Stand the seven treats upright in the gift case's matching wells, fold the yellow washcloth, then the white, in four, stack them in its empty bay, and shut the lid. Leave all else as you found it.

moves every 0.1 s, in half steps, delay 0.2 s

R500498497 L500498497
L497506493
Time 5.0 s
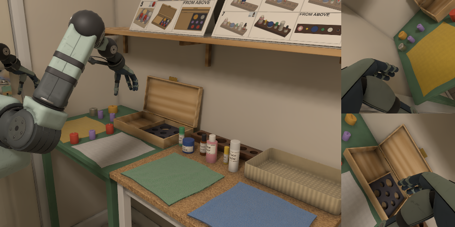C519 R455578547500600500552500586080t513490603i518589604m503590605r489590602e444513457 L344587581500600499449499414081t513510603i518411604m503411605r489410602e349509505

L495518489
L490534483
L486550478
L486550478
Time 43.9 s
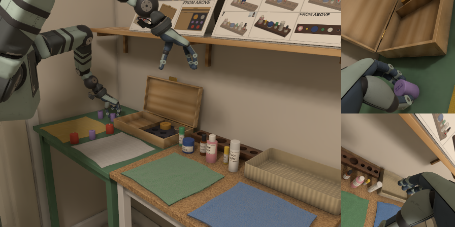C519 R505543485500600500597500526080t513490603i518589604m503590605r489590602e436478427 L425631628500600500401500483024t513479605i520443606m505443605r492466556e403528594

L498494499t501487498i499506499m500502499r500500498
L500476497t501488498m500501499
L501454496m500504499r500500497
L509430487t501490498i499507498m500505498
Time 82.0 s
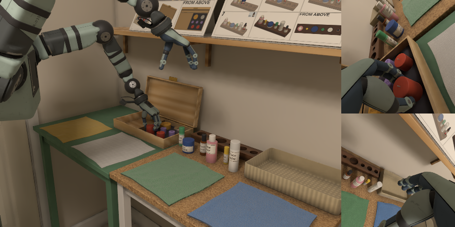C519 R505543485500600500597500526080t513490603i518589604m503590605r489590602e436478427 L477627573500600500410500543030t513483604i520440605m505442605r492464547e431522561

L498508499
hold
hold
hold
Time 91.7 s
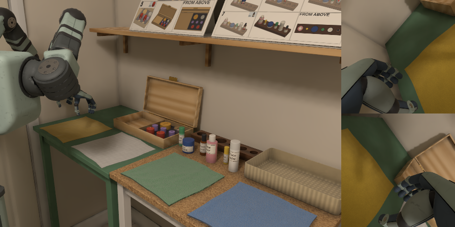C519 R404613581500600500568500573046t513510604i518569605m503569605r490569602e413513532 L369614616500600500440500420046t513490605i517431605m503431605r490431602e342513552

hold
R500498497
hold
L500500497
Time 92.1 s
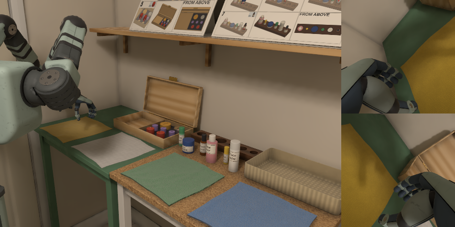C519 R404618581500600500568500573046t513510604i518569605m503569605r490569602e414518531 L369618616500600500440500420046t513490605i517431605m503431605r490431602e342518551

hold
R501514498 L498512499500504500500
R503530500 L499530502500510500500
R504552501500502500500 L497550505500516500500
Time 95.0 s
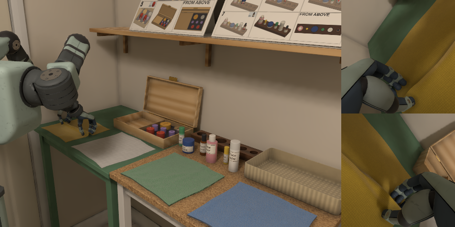C519 R405636582500600500569499573021t512520605i518554606m504554605r490550602e414534539 L368636617500600500429500429021t512482605i517450606m504448605r490452603e339533560

Rt500507500i500493500m500494500r500494500 Lt500492499i500506499m500505500r500506499
Rt500507500i500492500m500495500r500494500 Lt500492499i500506499m500505499r500506499
Rt500507500i500492499m500494500r500494500 Lm500505500
Rt500507500i500492498m500494500 Lt500494500i500504499m500504500
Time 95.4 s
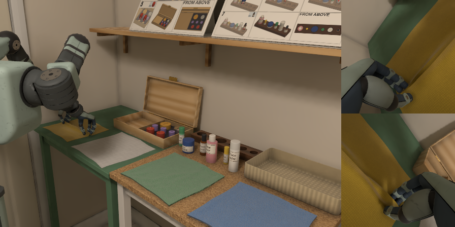C519 R405636582500600501569499572008t513526605i518547606m504547606r490543603e414534539 L368636617500600500429500429008t512475605i518456605m504453605r489459602e339533560

Rt500507499m500495499 Lt500494500i500504499m500504500
Rt500504499i500498500m500498500 Lt500495500m500504500
Rt501511496i499495498m500496498 Lt500498499m500505500
Rt502517495i499492497m500495498 Lt501490497m500502499
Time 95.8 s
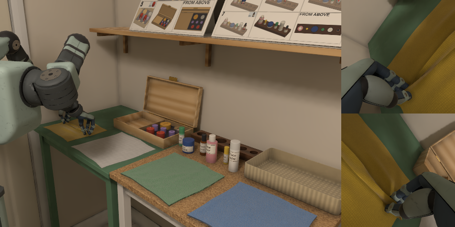C519 R404636582500600500569500573000t512529606i518541605m503543606r490538603e414534539 L368636617500600500429500429001t512472605i518459605m504458605r489462602e339533560

Rt502520493i499490496m500494497 Lt501484495i499506497m500503498
Lt502479493i499509496m500503497
Lm500504498
R502508497 Li498509496
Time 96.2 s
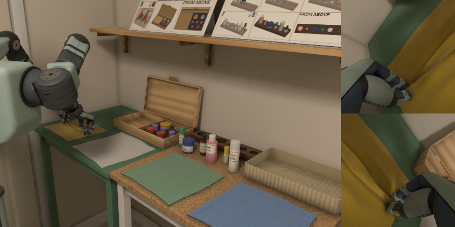C519 R404636582500600500569500573000t512531605i520540605m503542606r490538603e414534539 L368636617500600500429500429000t512472605i518459605m503459605r490462602e339533560

R502506497 L501504498
R502492497 L501490498
R502472497 L498472499
R502456497 L498456499t502482494i499510496
R501452496 L498454496
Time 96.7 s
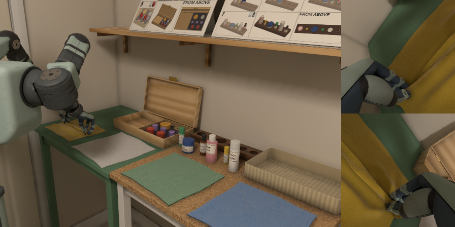C519 R405635582500600500569500573000t512532605i521540605m503541605r490538603e414533539 L368635617500600500429500429000t512470605i518458605m503459605r490462602e339533560

R499466494 L501468496
L500486497
hold
hold
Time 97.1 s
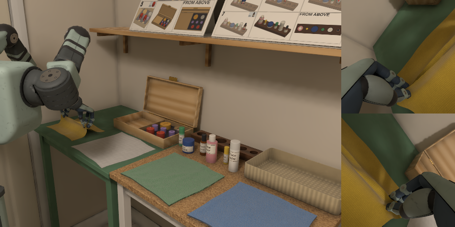C519 R404627581500600500569500573000t512532605i521540605m503541605r490538603e415527536 L368628617500600500430500429000t513469605i518458606m503459605r490462602e339526558

hold
hold
R496482488 L496482488
R493462478 L492462480
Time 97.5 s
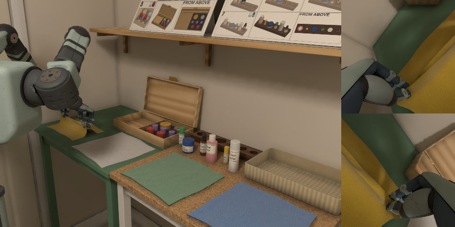C519 R404628582500600500569500573000t512532605i521540605m503541605r490538603e415527536 L368628617500600500430500429000t513469605i518458606m503459605r490462602e339526558

R485438465 L484438467
R481424457 L481424457
R489424460 L486424461
R500440473 L497438473
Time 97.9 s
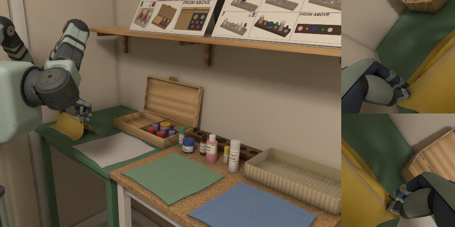C519 R402618577500600500569500573000t512532605i521540605m503541605r490538603e415521533 L366618613500600500430500429000t513469605i518458606m503459606r490462602e338519554

R519486504 L519484504
R538528532 L538530532
R546552545 L546554545
R546554545 L543552543
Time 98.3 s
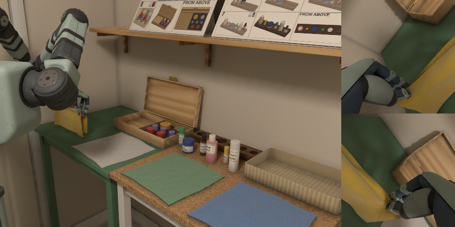C519 R403610574500600500569500572000t512532605i521540605m503541605r490538603e417512528 L367610610501600500430501429000t513469605i518458606m503459606r490462602e338510547

R541550539 L541546536
R539548535503500500500 L537544534
R537544531 L534542532
R534538529 L531538529
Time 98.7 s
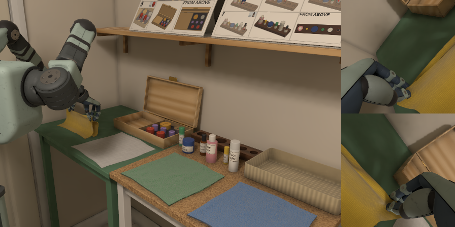C519 R412621584500600499569501572000t512532605i521540605m503541605r490538603e421520533 L376621619500600500430500429000t513469605i518458606m503459606r490462602e342523555

R529534528 L529534525
R527532524 L525530523
R525528520 L522528521
R520524517 L520522517
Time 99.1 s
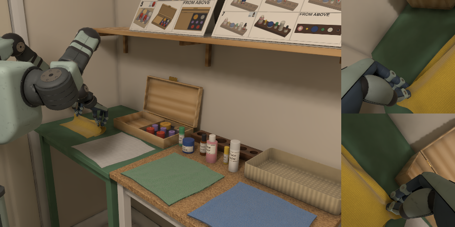C519 R419630590500600500569500572000t512532605i521540605m503541605r490538603e424528536 L383630626500600500430500429000t513469605i518458606m503459606r490462602e344535559

R512514511 L510512510
hold
R500498497
hold
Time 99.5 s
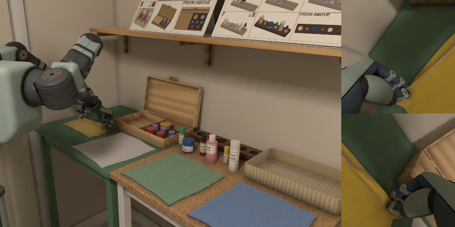C519 R423634594500600500569500572000t512532605i521540605m503541605r490538603e425533538 L387634629500600500430500429000t513469605i518458606m503459605r490462602e344543561

hold
hold
Rt502515495i496494498m501498499r500502500 Lt501485495i499508497m501503498r500498501
R500496497t501503498i497502500m501507500r500507500 L500496497t501496498i499498500m501494500r499491501
Rt501490500i499514501m500516501r499519500 Lt500508499i499485501m501485500r499483501
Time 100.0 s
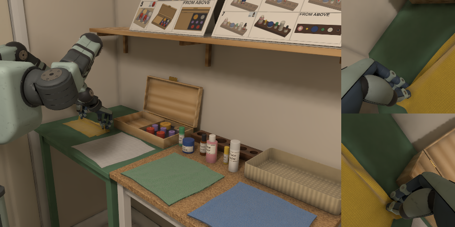C519 R423634594500600500569500572000t512532605i521540605m503541605r490538603e425533538 L386634629500600500430500429000t513469605i518458606m503459606r490462602e344543561

R500496497t501486500i500516501m500518501r500520500 L500496497t500513500i500486500m500481501r500481501
R501496498t501485500i499520500m500514500 L500496497t499514500i500483499m500485500r501488500
R501494498t500492500i499512499r501508500 L500492497t500508500i500490499m500493500r501492499
R500488497 L500488497m500498499
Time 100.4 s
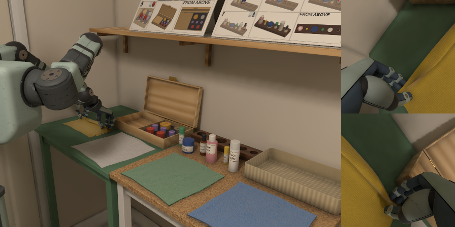C519 R423633593500600500569500572018t512523605i519552606m503556606r489556603e425532538 L386633629500600500430500429020t513477605i518447606m503443606r489445603e344543561

R498480499 L500482497i500499500
R497466498 L500478497
R495456497500498500500m500501500r500501500e510476490 L500476497r500499500
R490460500500486500500t500496500i500504500m500504500r500504500 L501478496
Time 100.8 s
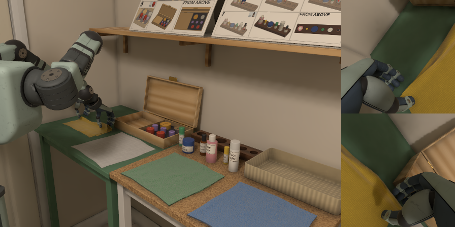C519 R423630594500600500569500572030t513518605i518561605m503561605r490561603e426531537 L386631629500600500430500429031t513482604i518439606m503439605r490440602e344541561

R486474502500474500500t500493500i500506500m500507500r500507500 L499478494
R480486503500466500500i500506500 L489478487500496500500
R479492505500464500500 L479480481500492500500
R477494505500462500500 L473480476500490500500
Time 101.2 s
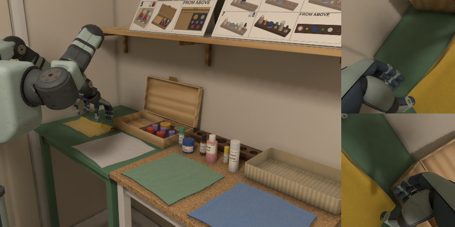C519 R420624594500600500559500581039t512514605i518565605m503565605r490566603e428525535 L386626629500600500430500429031t513482604i518439606m503439605r490439602e344538560

R477496505500462500500 L471480472500490500500
R477496505500464500500 L469482471500490500500
R477496505502464501500 L469484468500488500500
R477494505502462501500 L466488468500488500500
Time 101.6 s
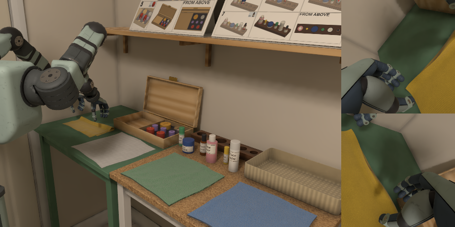C519 R416623596500600500535500594044t512511605i518568605m503568605r490568603e431523533 L380622624500600500435500424031t513482604i518439606m503439605r490439602e344529557

R478494504500462500500 L466488468500488500500
R478496504500464500500 L466488468499486502500
R477496505500464500500 L466488468499486502500e481470489
R477496505500464500500 L466488468500488500500
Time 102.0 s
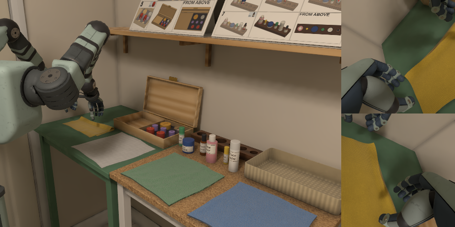C519 R411622597500600500509500600044t512511605i518568605m503568605r490568603e434522532 L374620618500600500442501418031t513482604i518439606m503439605r490439602e343521553

R477496505500462500500 L464488467500488500500
R478496504500462500500 L465488466500488500500
R478496504502464501500 L467490467500488500500
R477494505502464501500 L469490468500488500500
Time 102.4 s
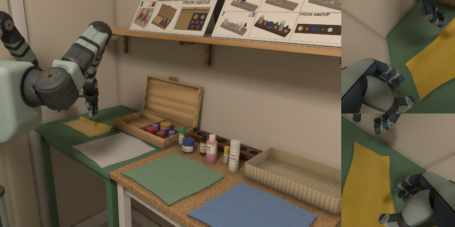C519 R406622599501600500481500598044t512511605i518568605m503568605r490568603e436522531 L366618611500600500450500413031t513482604i518439606m503439605r490439602e340514550

R477494505500464500500 L468490470500488500500
R477494505500464500500 L468488472500488500500
R476496503500462500500 L470490474500488500500
R478496504500462500500 L477492477500492500500
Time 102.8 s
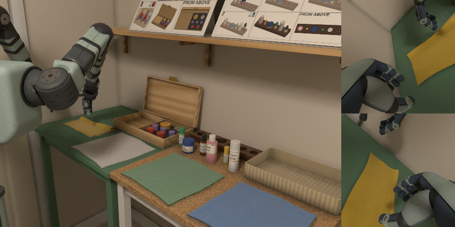C519 R401621600500600500456500590044t512511605i518568605m503568605r490568603e437524532 L359616605500600500458501409031t513482604i518439606m503439605r490439602e339509546

R479496505500466500500 L483494483499494502500
R483496503500474500500 L486494485499494502500
R487498501500482500500 L488496486
R493498500500490500500 L493496490500498500500
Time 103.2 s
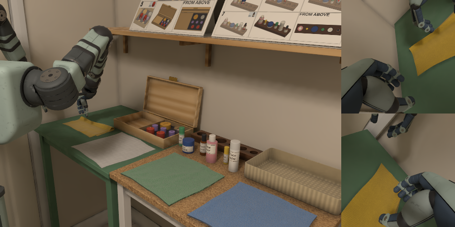C519 R396620601501600500434500575044t512511605i518568605m503568605r490568603e436526533 L355614601500600500464500407031t513482604i518439606m503439605r490439602e338506543

hold
hold
hold
R506514502
R514530505499498502500
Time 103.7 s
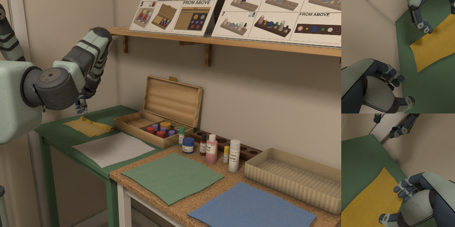C519 R395620602501600500430501571044t512511605i518568605m503568605r490568603e435527534 L353614599500600500465500406031t513482604i518439606m503439605r490439602e337505542

R519544508
R519552511502496501500
R514548508
R509538501
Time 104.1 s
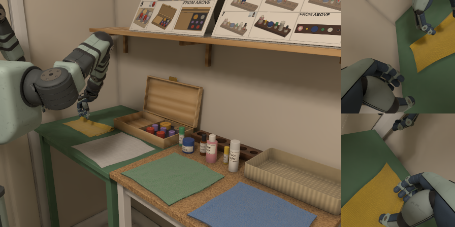C519 R397626603500600499429501570044t512511605i518568605m503568605r490568603e436532536 L353614599500600500465500406031t513482604i518439606m503439605r490439602e337505542

R501530498
R500524497
R500514497
hold
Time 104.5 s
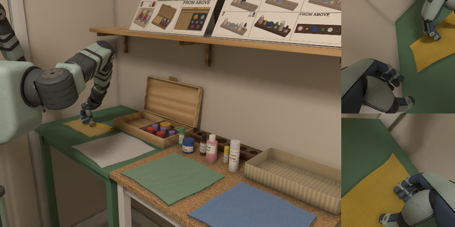C519 R400635604500600500428500569044t512511605i518568605m503568605r490568603e436540538 L354614599500600500465500406031t513482604i518439606m503439605r490439602e337505542

hold
R501504498
R501506498
R500508497
hold
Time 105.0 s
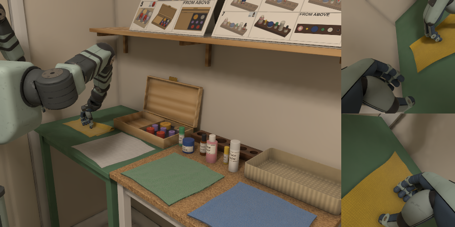C519 R399636604500600500428500569044t513510605i518568605m503568605r490568603e436541538 L353614599500600500465500406031t513482604i518439606m503439605r490439602e337505542

Rt500501499
hold
Rt500504500i500498500m500499500r500498500
Rt500506500i500495500m500495500r500495500
hold
Ri500495500m500495500r500494500
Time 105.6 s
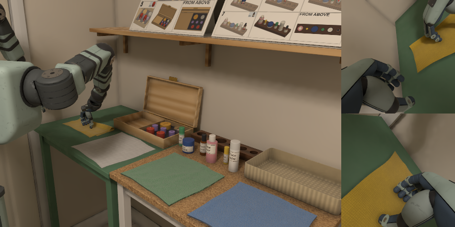C519 R399637605500600501428499569044t513510604i518567605m503567605r490567603e436542538 L353614599500600500465500406031t513482604i518439606m503439605r490439602e337505542

Ri500495500m500495500r500494500
R501506496t500505500i500495500r500494500
Ri500495500m500496500r500494500
Rt500505500i500495500m500496500r500494500
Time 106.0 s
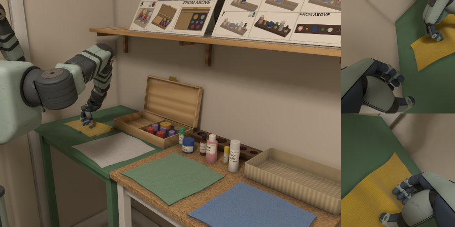C519 R399637605500600501428499569036t513513604i518562605m503561605r490560603e436542538 L353614599500600500465500406031t513482604i518439606m503439605r490439602e337505542

Ri500495500m500496500r500494500
Rt500505500i500495500m500496500r500494499
Rt500505500i500495500m500496500r500494499
Rt500505500i500495500m500496500r500494500
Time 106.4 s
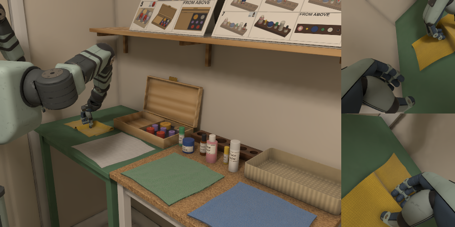C519 R399637605500600501428499569028t513515604i518557605m503556605r490553603e436541538 L353614599500600500465500406031t513482604i518439606m503439605r490439602e337505542

Rt500505500i500495500m500495500
Rt500506500i500494500m500495500r500495500
Rt500506500i500494500m500495500r500494500
Rt500506500i500494500m500495500
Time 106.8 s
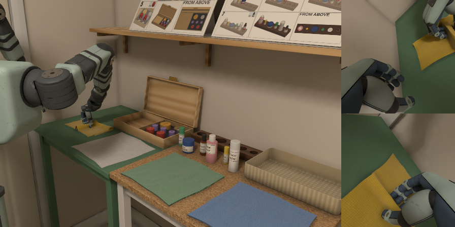C519 R399636605500600501428499569020t512519604i518552606m503551605r490546603e436541538 L353614599500600500465500406031t513482604i518439606m503439605r490439602e337505542

Rt500506500i500494500m500495500r500495500
R501508496498500499500t500506500i500493499m500495500r500496499
Rt500507500i500492499m500494500
Rt500503500i500493498m500494500
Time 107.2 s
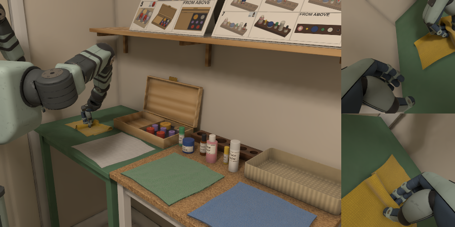C519 R399636605500600501428499569011t512523605i518546606m503546606r490540603e436541538 L353614599500600500465500406031t513482604i518439606m503439605r490439602e337505542

Rm500494499
Rt501509498i499497499m500498499
Rt502516496i499495498m500497498
Rt502521494i499492497m501496498
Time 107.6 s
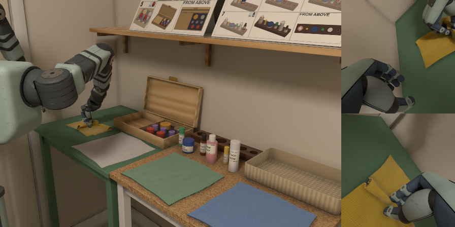C519 R399636605500600500428500569003t512524605i518540605m503540606r490538602e436541539 L353614599500600500465500406031t513482604i518439606m503439605r490439602e337505542

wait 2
R501504496m500495497
R501488496t502520494
R501468496
R500454497e511472488
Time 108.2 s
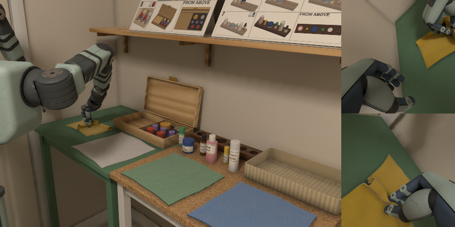C519 R399636605500600500428500569001t512526605i520539604m504541606r490539602e436541538 L353614599500600500465500406031t513482604i518439606m503439605r490439602e337505542

R499454494i497492496m501494497
R501470496
Ri497491496
R498498499
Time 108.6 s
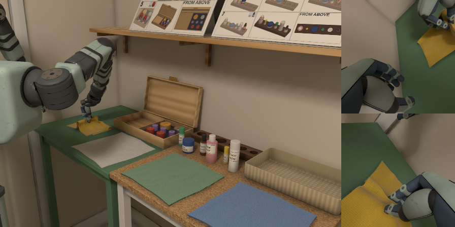C519 R400629604500600500428500569001t513527605i520540605m503541606r490539602e438536537 L353614599500600500465500406031t513482604i518439606m503439605r490439602e337505542

hold
hold
hold
hold
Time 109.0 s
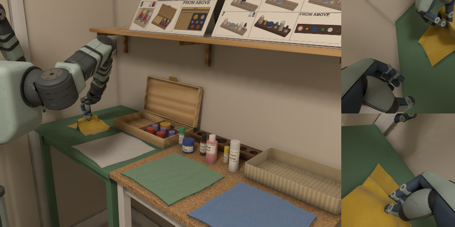C519 R400628604500600500428500569000t513528605i520541605m504541606r490539602e438535536 L353614599500600500465500406031t513482604i518439606m503439605r490439602e337505542

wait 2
R510486485
R525472471
R542452454 L500498497
R554442441
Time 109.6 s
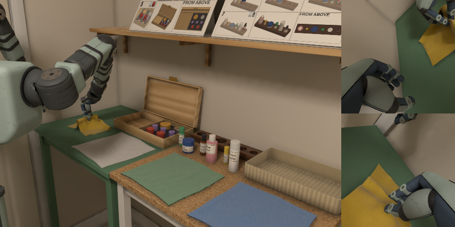C519 R401626603500600500428500569000t513528605i520541605m504541606r490539602e438534536 L353614599500600500465500406031t513482604i518439606m503439605r490439602e337505542

R559434434
R559436434
R558438436
R551448443
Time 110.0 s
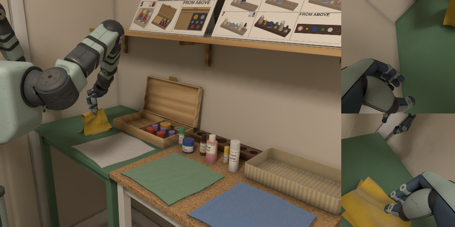C519 R412614591500600500428500570000t513528605i520541605m504541606r490539602e447521526 L354614599500600500465500406031t513482604i518439606m503439605r490439602e337505542

R514490480
R476536520
R454560541
R452560544
